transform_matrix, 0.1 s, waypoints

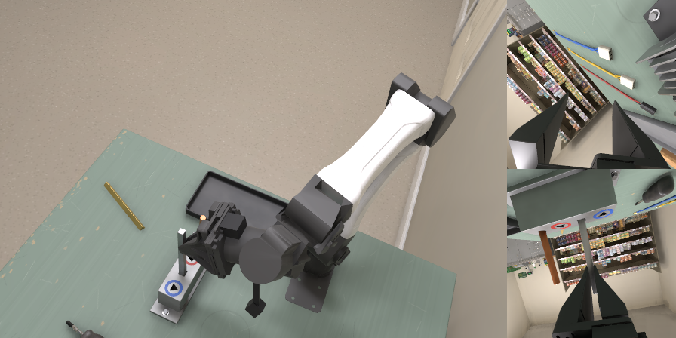R 271 -154 132, 94 -4 -33, 6 100 5, 9. L 285 322 115, 83 -26 -50, -12 78 -61, 75. Camera 132 216 845, 11 -62 -78, -93 -34 15
right matrix: -0.330 0.063 0.942 0.271 0.069 0.997 -0.042 -0.154 -0.941 0.051 -0.334 0.132; gripper: 0.009
left matrix: -0.547 -0.122 0.828 0.285 -0.566 0.783 -0.258 0.322 -0.617 -0.610 -0.498 0.115; gripper: 0.075

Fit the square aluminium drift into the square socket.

right matrix: -0.277 0.048 0.960 0.266 0.005 0.999 -0.048 -0.149 -0.961 -0.008 -0.277 0.128; gripper: 0.000
left matrix: -0.547 -0.122 0.828 0.285 -0.566 0.783 -0.259 0.322 -0.617 -0.610 -0.497 0.115
